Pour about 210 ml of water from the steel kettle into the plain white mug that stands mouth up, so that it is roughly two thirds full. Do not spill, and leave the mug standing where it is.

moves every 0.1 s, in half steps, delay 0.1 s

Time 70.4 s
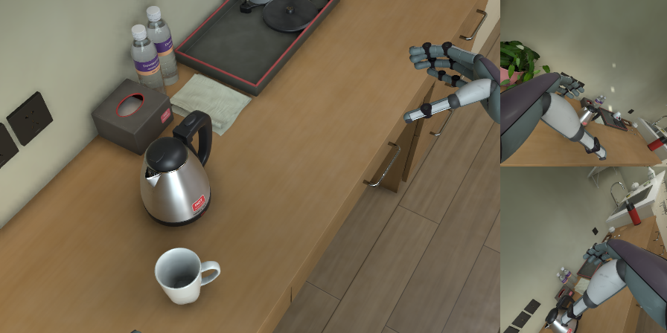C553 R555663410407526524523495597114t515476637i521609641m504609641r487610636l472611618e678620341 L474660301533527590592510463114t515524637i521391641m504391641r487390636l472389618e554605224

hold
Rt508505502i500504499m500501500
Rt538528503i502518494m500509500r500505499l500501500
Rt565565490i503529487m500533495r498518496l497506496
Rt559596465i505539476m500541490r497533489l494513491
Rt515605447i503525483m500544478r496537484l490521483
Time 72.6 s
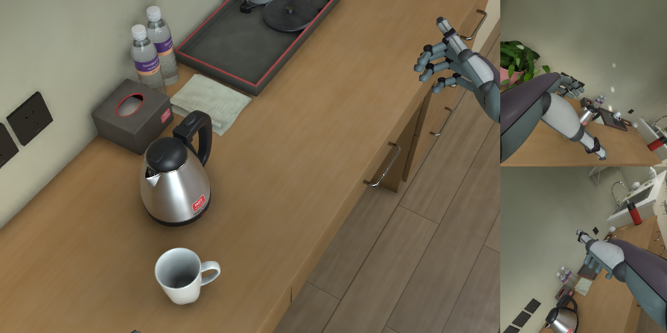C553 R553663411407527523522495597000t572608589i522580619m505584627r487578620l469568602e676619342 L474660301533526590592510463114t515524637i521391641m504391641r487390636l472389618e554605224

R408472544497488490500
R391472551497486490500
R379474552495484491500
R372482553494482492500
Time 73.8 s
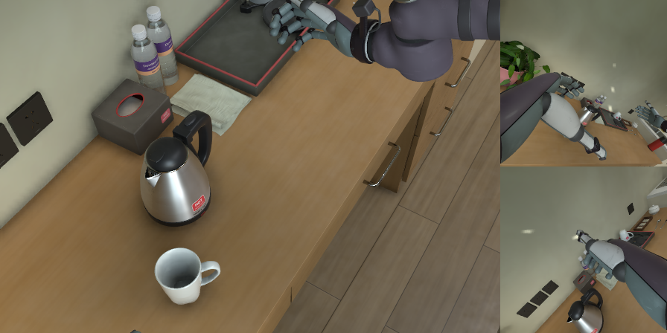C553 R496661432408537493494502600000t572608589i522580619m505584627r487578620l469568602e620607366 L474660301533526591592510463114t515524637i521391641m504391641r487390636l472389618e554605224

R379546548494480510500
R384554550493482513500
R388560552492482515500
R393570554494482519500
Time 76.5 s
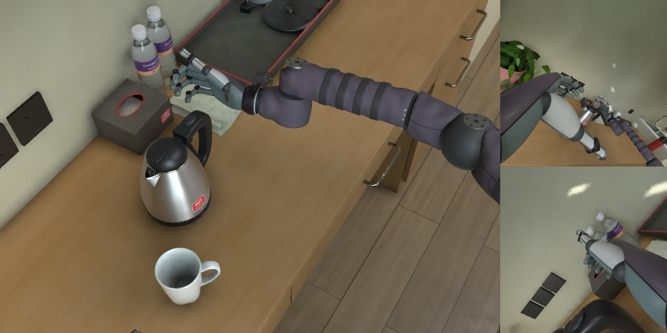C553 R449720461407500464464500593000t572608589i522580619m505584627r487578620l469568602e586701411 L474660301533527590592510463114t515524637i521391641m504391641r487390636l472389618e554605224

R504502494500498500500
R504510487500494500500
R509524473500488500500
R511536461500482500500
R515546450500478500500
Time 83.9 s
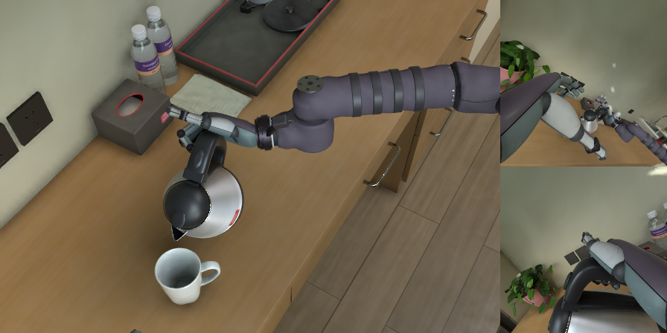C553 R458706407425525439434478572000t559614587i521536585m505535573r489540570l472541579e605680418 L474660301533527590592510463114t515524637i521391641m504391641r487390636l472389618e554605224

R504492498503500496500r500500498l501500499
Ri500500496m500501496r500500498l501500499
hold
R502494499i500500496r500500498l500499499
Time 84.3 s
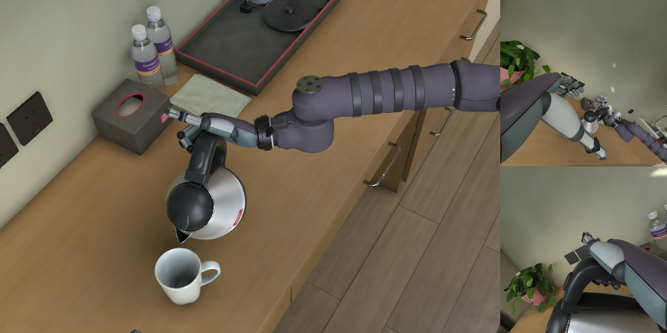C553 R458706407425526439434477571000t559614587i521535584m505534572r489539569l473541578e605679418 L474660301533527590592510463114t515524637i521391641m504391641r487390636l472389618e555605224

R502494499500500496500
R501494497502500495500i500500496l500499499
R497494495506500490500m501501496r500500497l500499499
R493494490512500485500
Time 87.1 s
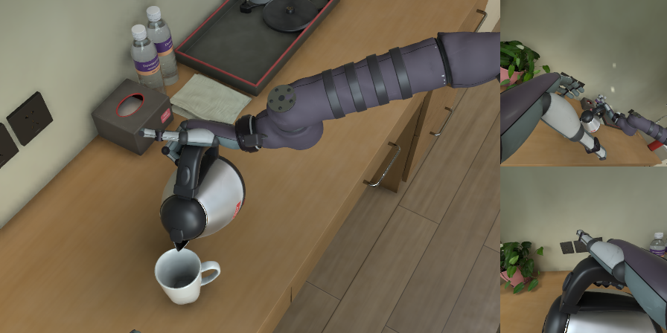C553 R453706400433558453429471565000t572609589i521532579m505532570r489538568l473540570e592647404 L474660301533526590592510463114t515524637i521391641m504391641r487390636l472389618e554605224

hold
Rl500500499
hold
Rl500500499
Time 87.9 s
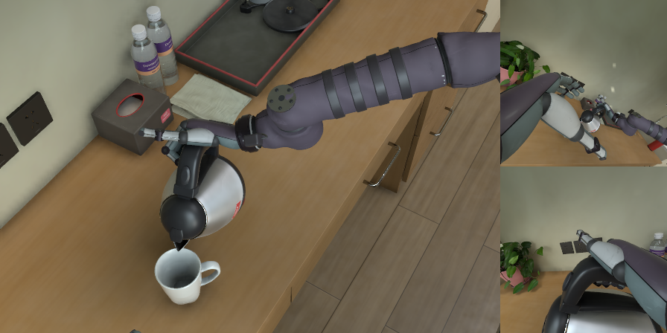C553 R453706400433558453429471565000t572609589i521532579m505532570r489538568l473540568e592647404 L474660301533526590592510463114t515524637i521391641m504391641r487390636l472389618e554605224

hold
R504496500504500494500l500500499
R505496502505502493500
R505498502504504491500l500500499
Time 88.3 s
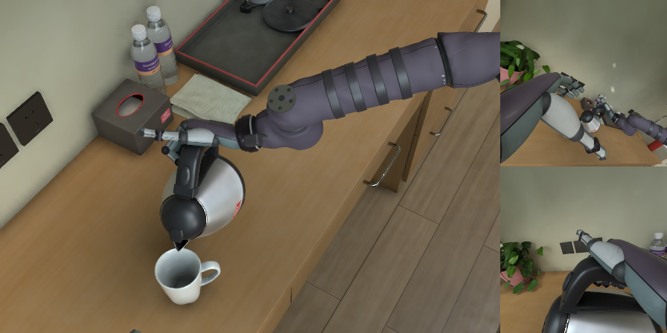C553 R453707400433558453429471565000t572609589i521532579m505532569r489538568l472540567e592647404 L474660301533527590592510463114t515524637i521391641m504391641r487390636l472389618e554605224

R505498502504504491500
R504500500504504491500
R504498500504504491500l500500499
R504496500505504493500
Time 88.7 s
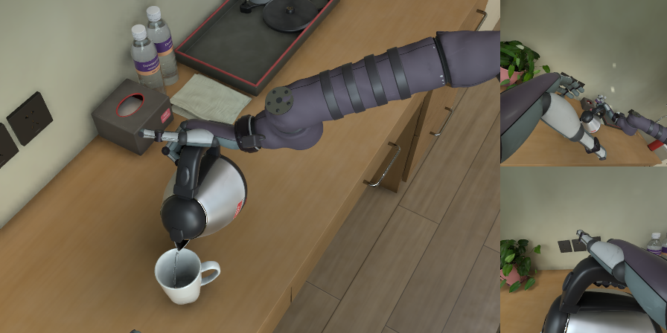C553 R453707401434561456430472566000t572609589i521532579m505532569r489538568l472540566e591644401 L474660301533526590592510463114t515524637i521391641m504391641r487390636l472389618e554605224

R505494497505502493500
R505494497506500495500
R503492496506500495500l500500499
R503492496508500494500
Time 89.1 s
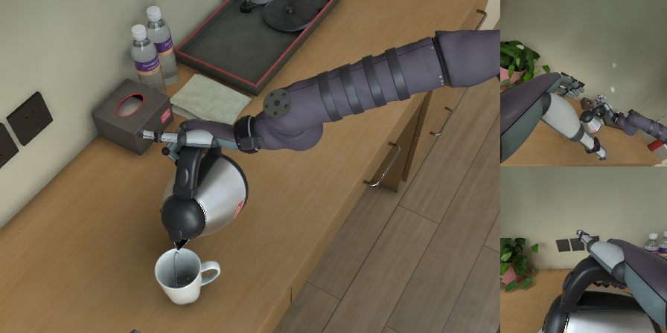C553 R453708401434562458431472566000t572609589i521532578m505532569r489538568l472540566e590642399 L474660301533526590592510463114t515524637i521391641m504391641r487390636l472389618e554605224

R503492496
R504492496506500495500
R504494496506500495500
hold
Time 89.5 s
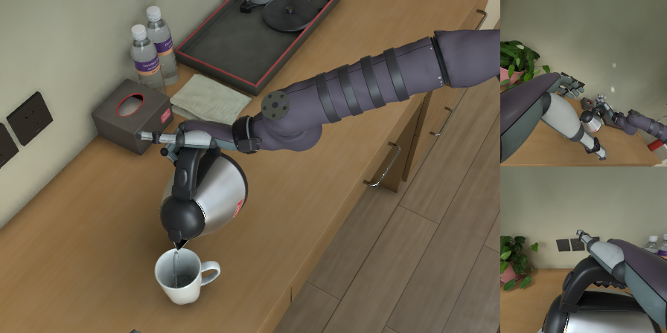C553 R453707400435564459430471565000t572609589i521532578m505532569r489538568l472540565e589640398 L474660301533526590592510463114t515524637i521391641m504391641r487390636l472389618e554605224

hold
hold
hold
hold
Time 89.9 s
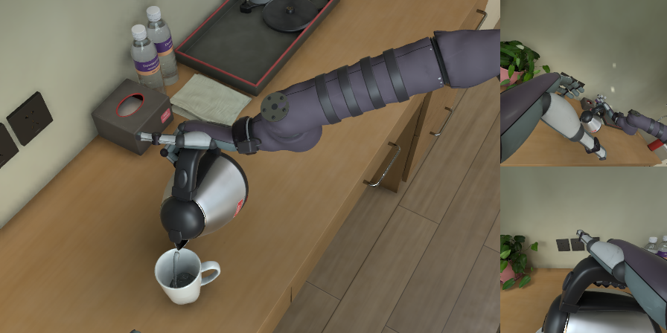C553 R453707400435565460430470565000t571609589i521532578m505532569r489538568l472540565e588640397 L474660301533526590592510463114t515524637i521391641m504391641r487390636l472389618e554605224

hold
R504492496504500496500
R504490494506500495500
R504490494508500494500
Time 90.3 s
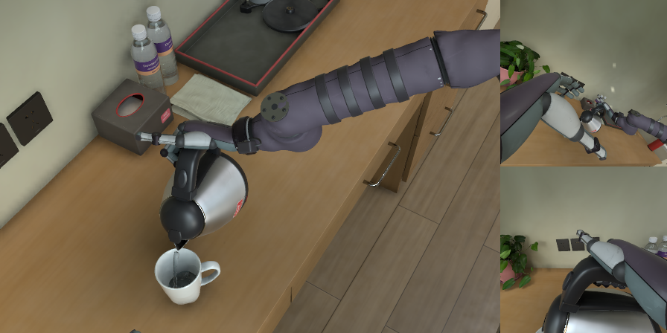C553 R453707400435565460430470565000t571609589i521532578m505532569r489538568l472540565e588640397 L474660301533526590592510463114t515524637i521391641m504391641r487390636l472389618e554605224

hold
R504494498
R504494498504498496500
hold
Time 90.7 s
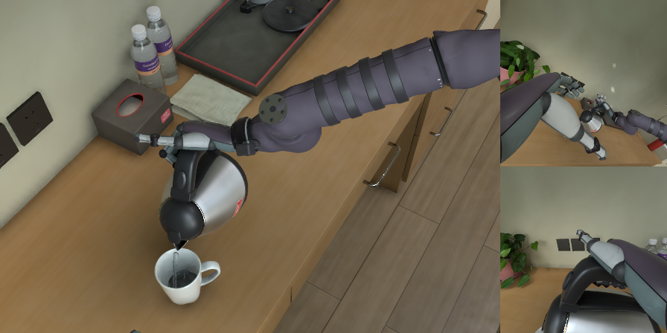C553 R452707399436566462430469564000t571609589i521532578m505532569r489538568l472540565e587638395 L474660301533526590592510463114t515524637i521391641m504391641r487390636l472389618e554605224

R505492497504500496500
R505492497504500496500
hold
R505494497504500496500
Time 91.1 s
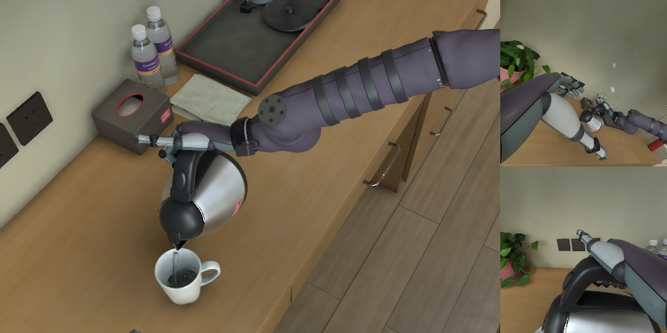C553 R452707399436567462430469564000t571609589i521532578m505532569r489538568l472540565e587637395 L474660301533526590592510463114t515524637i521391641m504391641r487390636l472389618e554605224

R504494498504500496500
hold
R504494498504500496500
R505494497
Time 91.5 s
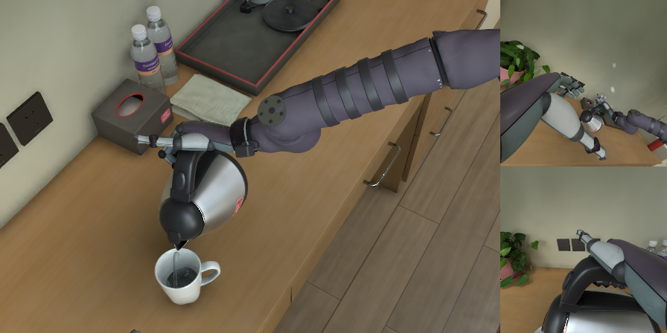C553 R452706399436567463430468564000t571609589i521532578m505532569r489538568l472540565e587637394 L474660301533526590592510463114t515524637i521391641m504391641r487390636l472389618e554605224

R505494497506500495500
R505494497
R505494497i500500497
hold
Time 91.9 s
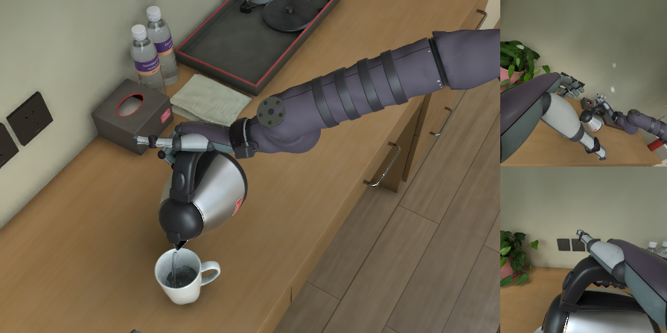C553 R452706398436568464430468563000t571609589i521532578m505533569r489538568l472540565e586636393 L474660301533526590592510463114t515524637i521391641m504391641r487390636l472389618e554605224

hold
hold
hold
R503492496506500495500
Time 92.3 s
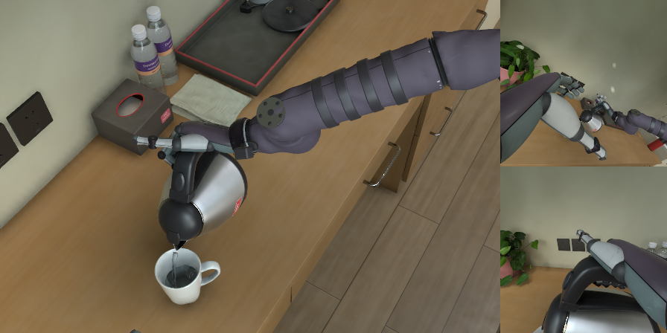C553 R452706398436569464430467563000t571609589i521532578m505533569r489538568l472540565e586636393 L474660301533526590592510463114t515524637i521391641m504391641r487390636l472389618e554605224

R504490494508500494500
R503490492510500493500i501500497
R504490494
R504494496506500495500
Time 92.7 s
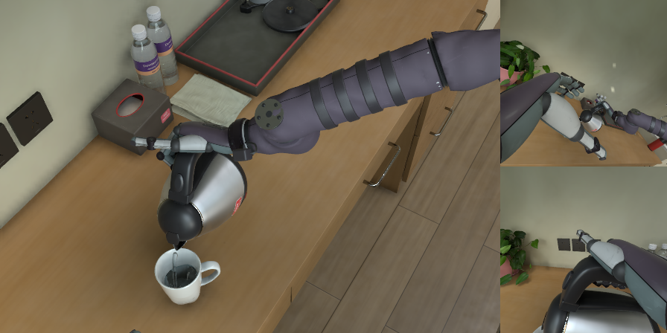C553 R452706398437570466429467562000t571609589i521532578m505533569r489538568l472540565e585634391 L474660301533526590592510463114t515524637i521391641m504391641r487390636l472389618e554605224

R504494498
hold
hold
hold
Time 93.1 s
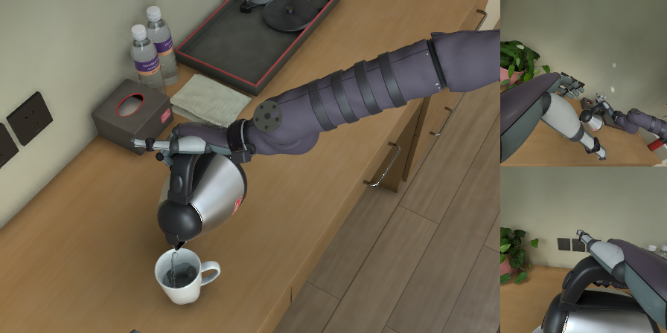C553 R452706397437571467429466562000t571609589i521532578m505533569r489538568l472540565e585633389 L474660301533526590592510463114t515524637i521391641m504391641r487390636l472389618e554605224

Ri500500497
hold
Rm500501496
R508500507497500499500
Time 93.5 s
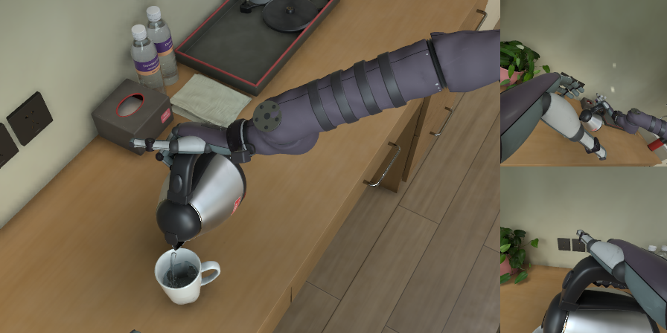C553 R452706397438571467429466562000t571609589i521532577m505533569r489538568l472540565e585633389 L474660301533526590592510463114t515524637i521391641m504391641r487390636l472389618e554605224

R513506516487500502500i500500497r500500498
R516512528476500505500
R517514534468500507500
R516512537467500510500r500500498
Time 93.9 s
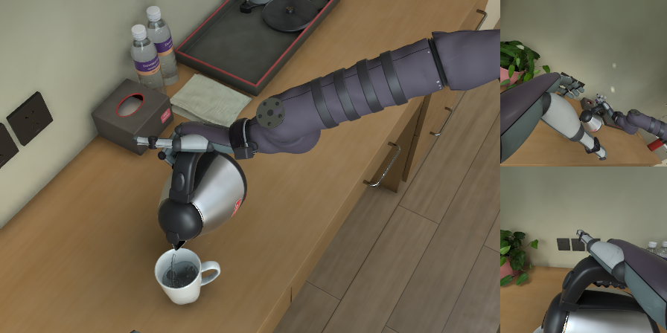C553 R452707399436567463430469564000t571609589i521532577m505532569r489538567l473540565e587637394 L474660301533526590592510463114t515524637i521391641m504391641r487390636l472389618e554605224

R514510533469500509500
R515506530472500507500
R514504527474500506500r500500497
R514502527474500506500
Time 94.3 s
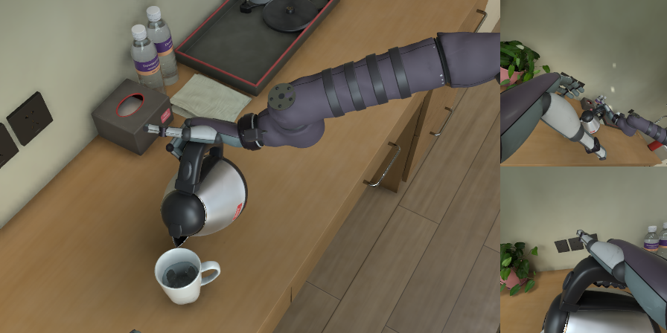C553 R454709404432555451432477569000t571609589i521531577m505532569r489538567l472540565e593649405 L474660301533527590592510463114t515524637i521391641m504391641r487390636l472389618e554605224

R514504527474500506500
R513502521480500505500l499500499
hold
Ri501500496l500500499
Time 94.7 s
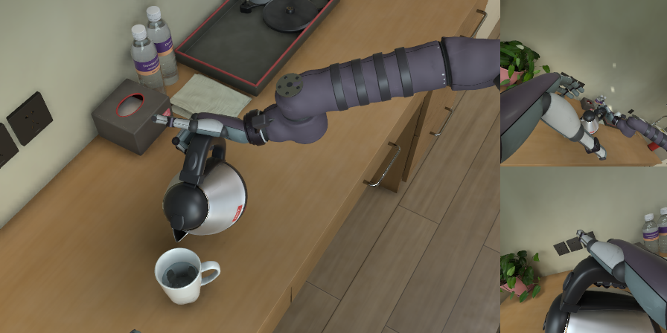C553 R455710408430545444433484572000t571609589i520531577m505532569r489537566l472540565e596658410 L474660301533527590592510463114t515524637i521391641m504391641r487390636l472389618e554605224

Rm500502496
Rl500500499
R504494498499498498500
hold
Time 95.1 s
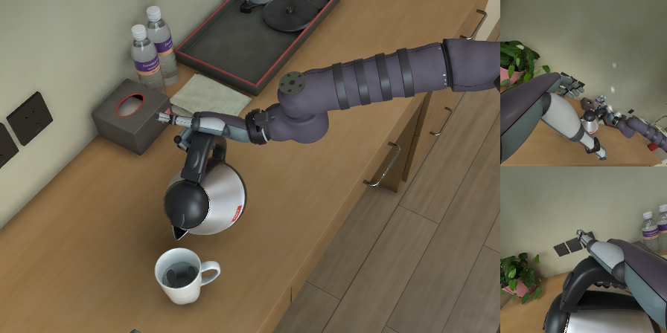C553 R456710409429543444433484572000t571609589i521531577m505532569r489537566l472540565e597660411 L474660301533527590592510463114t515524637i521391641m504391641r487390636l472389618e554605224

Rl500500499
R504494498499500498500
hold
hold
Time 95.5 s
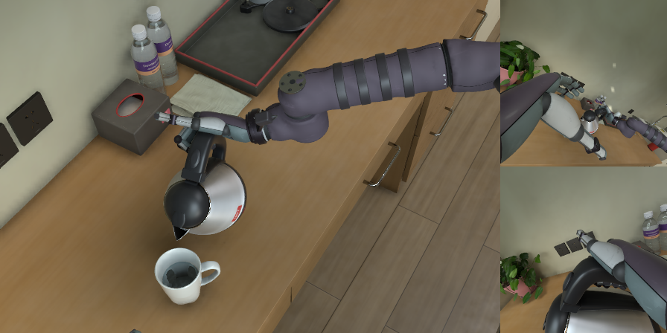C553 R456710409430542443432484572000t571609589i521531577m505532569r489537566l472539564e597660411 L474660301533527590592510463114t515524637i521391641m504391641r487390636l472389618e554605224

R499492489507500492500
R496490479514500488500
R494486470524500486500
R494484465529500483500l500500499
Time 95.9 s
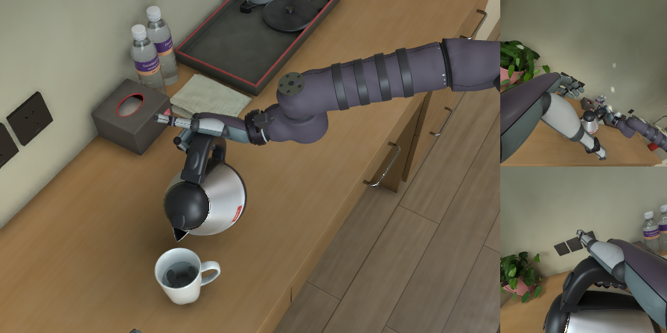C553 R455710408430545444432484572000t571609589i521531577m505532569r489537566l472539564e596658410 L474660301533527590592510463114t515524637i521391641m504391641r487390636l472389618e554605224

R494482465533500481500i500500496
R494478465535500480500
R495478469534500483500
R495478473533500486500
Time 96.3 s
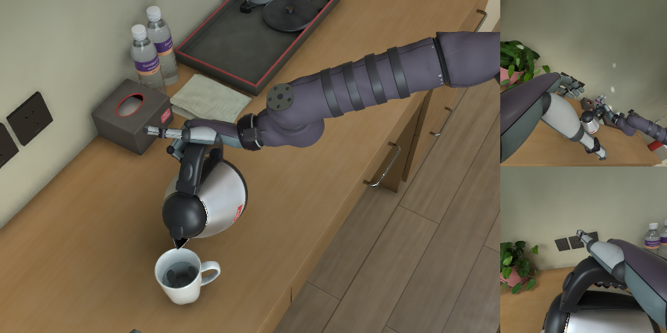C553 R454709402435559452430478568000t571609589i520530576m505532568r489537566l472539564e590645401 L474660301533526590592510463114t515524637i521391641m504391641r487390636l472389618e554605224

R497480477528500488500
R496482479523500488500
R498482483520500490500
R500484487518500491500
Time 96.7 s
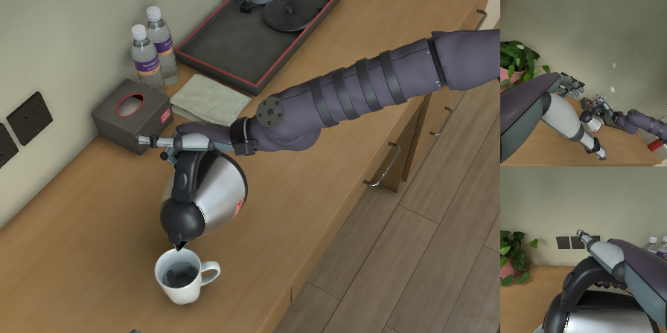C553 R453707398438569462429471564000t571609589i520530576m505532568r489537566l472539564e586635392 L474660301533526590592510463114t515524637i521391641m504391641r487390636l472389618e554605224

R502486490514500493500
R503490492
R504494496508500494500
R505494497
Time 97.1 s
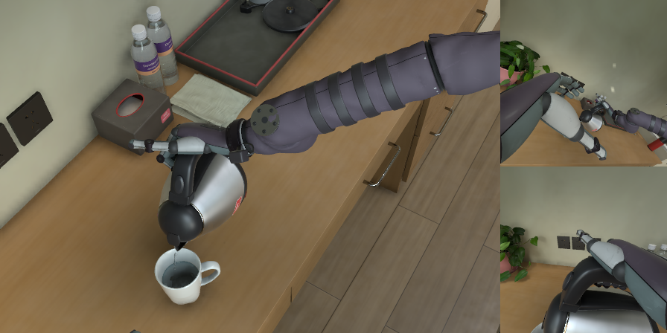C553 R452706397439573467429468562000t571609589i520530576m505532568r489537566l472539564e583631386 L474660301533526590592510463114t515524637i521391641m504391641r487390636l472389618e554605224

R505494497506500495500
Rm501502496
R504494498506500495500
R504496500504500496500
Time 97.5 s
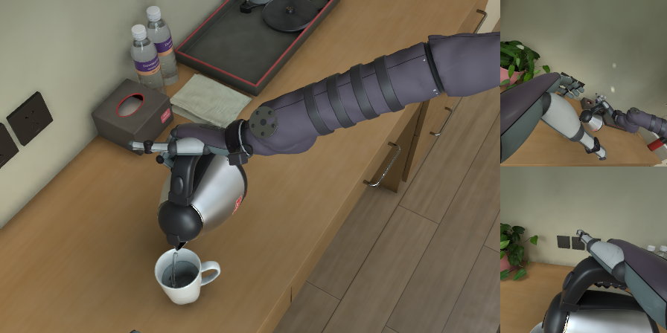C553 R452706396440574469428468562000t571609589i520530576m505532568r489537566l472539564e582630384 L474660301533526590592510463114t515524637i521391641m504391641r487390636l472389618e554605224

R506500508496500500500i501500497
R512508519486500503500
R516514532474500506500
R518516536466500508500
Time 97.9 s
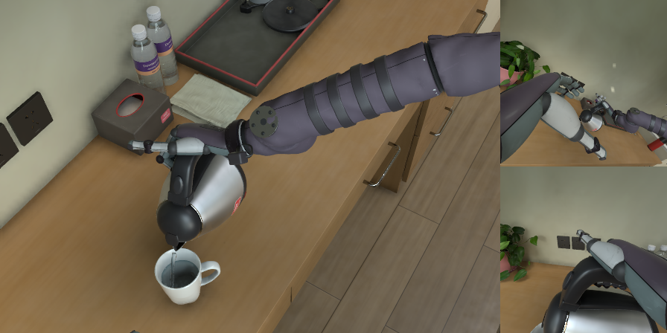C553 R452706397439572467429469563000t572609589i521530576m505532568r489537566l472539564e583631386 L474660301533526590592510463114t515524637i521391641m504391641r487390636l472389618e554605224

R519514537464500509500
R518510536467500510500
R516508532469500509500
R515506530471500508500
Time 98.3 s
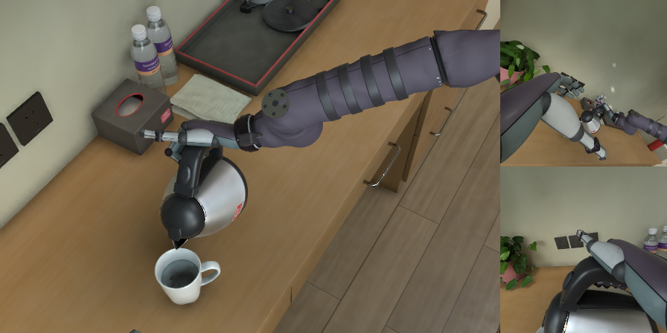C553 R454709402435561454430477568000t572609589i521530576m505532568r489537566l472539564e589642399 L474660301533527590592510463114t515524637i521391641m504391641r487390636l472389618e554605224

R514504531471500508500m500502496
R514504531472500507500
R511502521480500505500
R508498512
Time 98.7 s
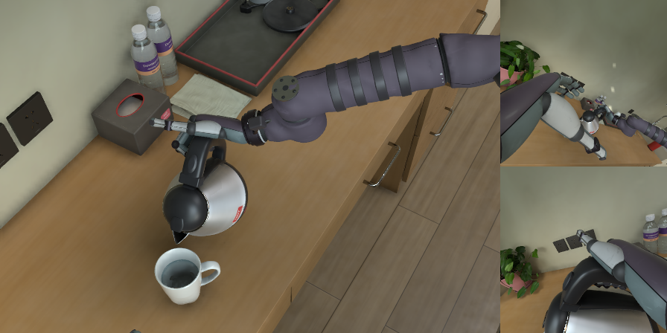C553 R455710407432548445431485571000t572609589i521530576m505531568r489537566l472539564e594653408 L474660301533527590592510463114t515524637i521391641m504391641r487390636l472389618e554605224

R505494502496500500500
Rl500500499
hold
R504494498499500498500
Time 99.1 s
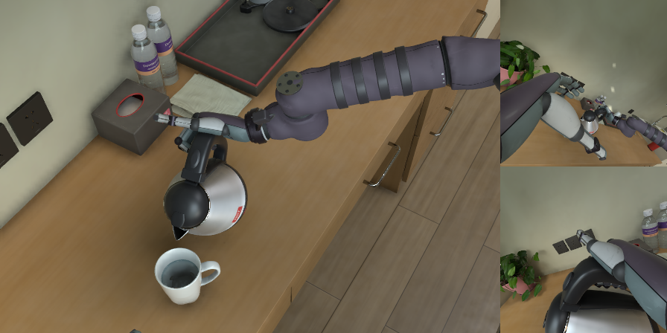C553 R456711409431544443432487572000t572609589i521530576m505531568r489537566l472539564e596657410 L474660301533527590592510463114t515524637i521391641m504391641r487390636l472389618e554605224

hold
hold
R504494498499500498500
Rl500500499
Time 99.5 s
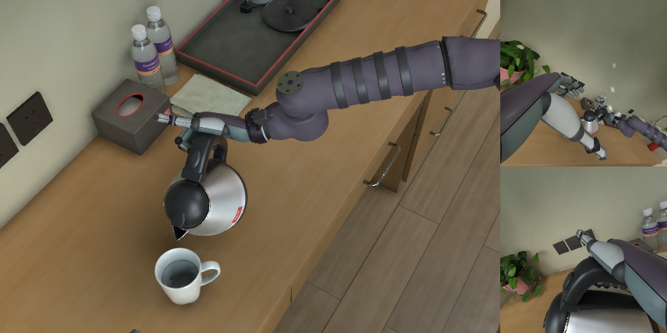C553 R456711409431544442432488572000t572609589i521530576m505531568r489537566l472539564e596657410 L474660301533527590592510463114t515524637i521391641m504391641r487390636l472389618e554605224

hold
hold
R504496503496500497500
R505498506495500498500
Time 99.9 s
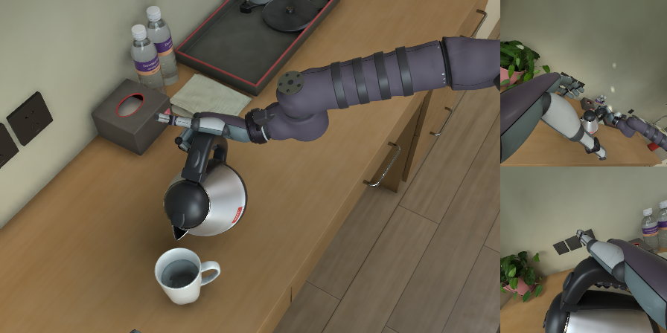C553 R456710409431543442432488572000t572609589i521530576m505531568r489537566l472539564e596658410 L474660301533527590592510463114t515524637i521391641m504391641r487390636l472389618e554605224

R507500514487500502500
R512502523484500504500
R515506535474500506500
R521510546469500509500
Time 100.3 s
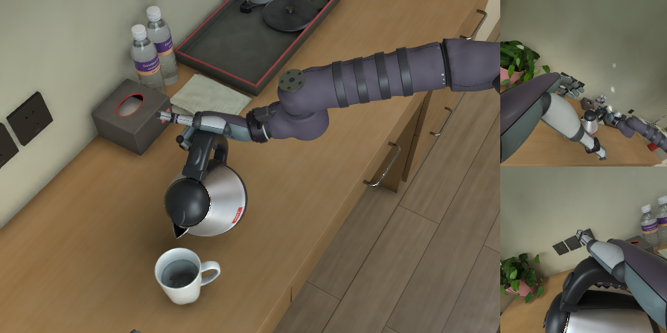C553 R456711410430539440432491573000t572609589i521530576m505531568r489537566l472539564e597661412 L474660301533527590592510463114t515524637i521391641m504391641r487390636l472389618e554605224

R524516557462500510500
R526520565461500511500
R524522571459500512500
R519522573457502513500
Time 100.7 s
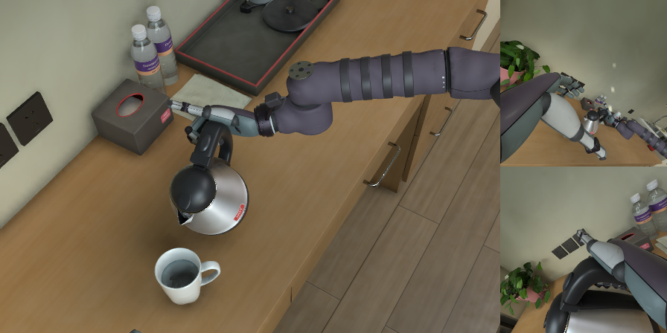C553 R459713419428523434432500574000t572609589i521530576m505531568r489537566l472539564e601672416 L474660301533527590592510463114t515524637i521391641m504391641r487390636l472389618e554605224

R502522575458508514500l500500499
R483522578460514514500
R457522575464522514500
R437522574469526514500
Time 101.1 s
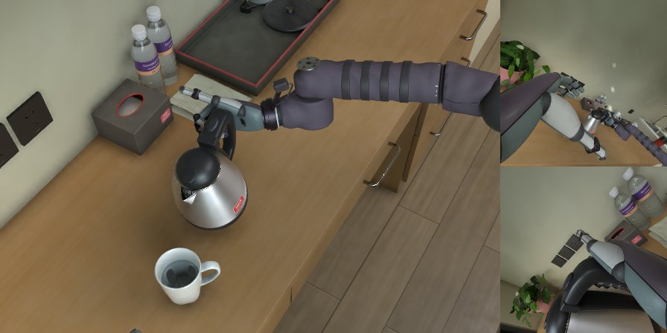C553 R460717432425502434434511574000t572609589i521530576m505531568r489537566l472539563e599686417 L474660301533527590592510463114t515524637i521391641m504391641r487390636l472389618e554605224

R429528567474530511500
R432536557478528509500l500500499
R453548535482520505500
R475554517
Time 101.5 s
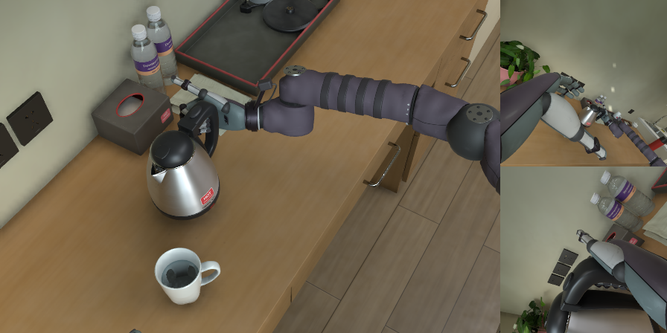C553 R449721444417488446444518581000t572609589i521530576m504531568r489537566l472539563e586698412 L474660301533527590592510463114t515524637i521391641m504391641r487390636l472389618e554605224

R490546503493506499500
R499532498
R501518497
R501512497496500500500
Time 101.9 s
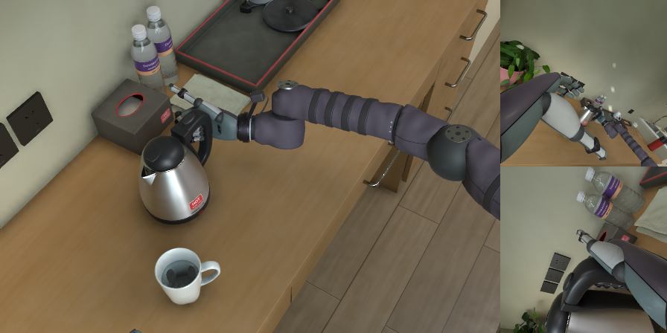C553 R446730447414485450448521583000t572609589i521530576m505531568r489537566l472538563e580704407 L474660301533527590592510463114t515524637i521391641m504391641r487390636l472389618e555605224

hold
Ri500500496
hold
R501502497
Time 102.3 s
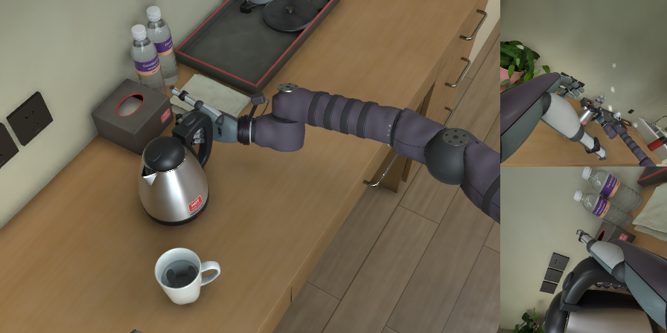C553 R446731447415485450448522583000t572609589i521530576m505531568r489537566l472538563e579705406 L474660301533526590592510463114t515524637i521391641m504391641r487390636l472389618e554605224

hold
hold
R503504501499500503500i500501502m500501502r500500503l500500502
Ri500512522m500509528r500505525l500503516
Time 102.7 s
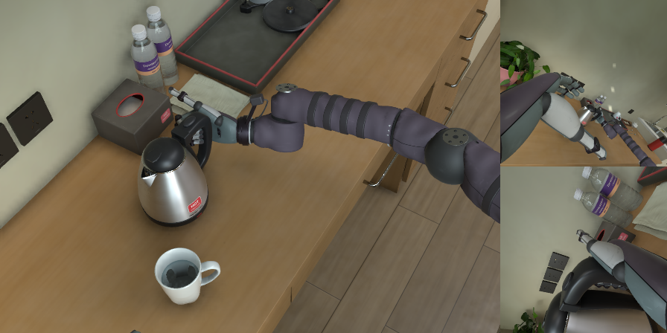C553 R445731446414485450448522583000t572609589i520529575m505531568r489537566l472538563e579705406 L474660301533526590592510463114t515524637i521391641m504391641r487390636l472389618e554605224

Ri501535536m500535551r500523545l498521535
Ri502543535m500546549r499539546l497528533
R504498498m500536526
Ri501514507m500516507
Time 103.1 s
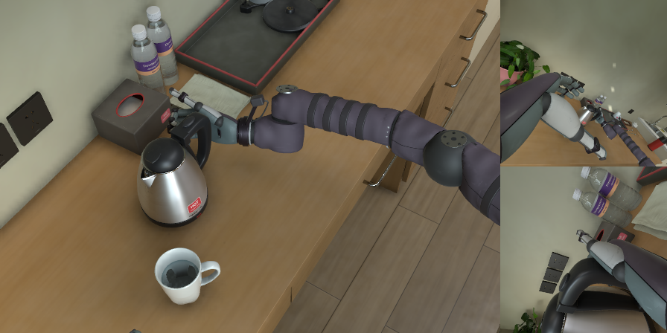C553 R445732447415484450448522583000t571609589i522561612m505562618r489558612l471556598e578706406 L474660301533527590592510463114t515524637i521391641m504391641r487390636l472389618e554605224

Ri500508502m500510502r499507501l499504501
hold
hold
R503496505501504502500
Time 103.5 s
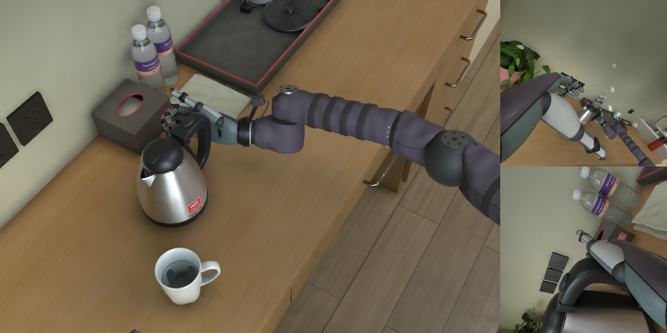C553 R445732447415484450448522583000t571609589i522579619m505583626r487577620l469567602e578706406 L474660301533527590592510463114t515524637i521391641m504391641r487390636l472389618e554605224

R505494513501508502500
R505490529500516500500
R507488541500522500500
R511482553500528500500
